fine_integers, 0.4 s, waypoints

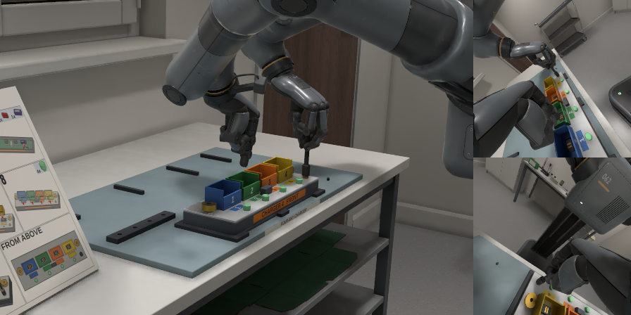R 441 -86 116, 0 0 -100, -100 9 0, 0, tips 17 41 122, 24 52 123, 6 56 124, -13 40 61. L 477 118 121, 0 0 -100, -9 100 0, 0, tips 24 -44 81, 23 -47 124, 6 -44 75, -13 -40 67. Base. Camera -139 1297 476, 45 -85 -26, -88 -48 4
44099,-8625,11586,21155,-23175,28,0,1683,4143,12188,2400,5242,12329,560,5623,12352,-1324,4044,6129,47710,11845,12108,1351,-31364,63,0,2389,-4405,8062,2348,-4713,12378,560,-4408,7513,-1307,-3994,6716,0,0,0

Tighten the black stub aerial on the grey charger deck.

43648,-8865,11669,8218,-30257,33,0,1779,4962,11886,2400,4898,12227,560,5166,12148,-1327,4146,5689,47668,11845,12143,1353,-31371,55,0,2403,-4434,8003,2366,-4711,12402,560,-4407,7503,-1331,-3959,6757,-2,0,0
